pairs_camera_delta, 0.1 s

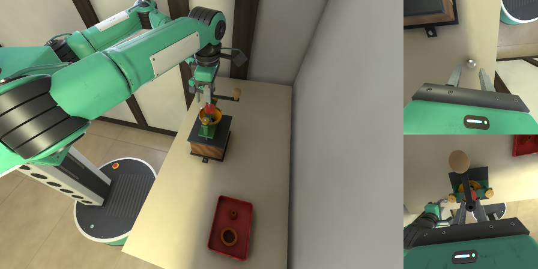R 24 -128 593, 6 60 80, -27 78 -57, 23. L 6 -159 887, 5 60 80, -84 -40 36, 42. Base. Camera 1474, -6 -60 -80

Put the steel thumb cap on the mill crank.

R: position x=+0 y=+1 z=+1 rotation rx=-0.1 ry=-0.3 rz=-0.4 grip=-23 | base forward=+0 left=+0 turn_left=+0.0
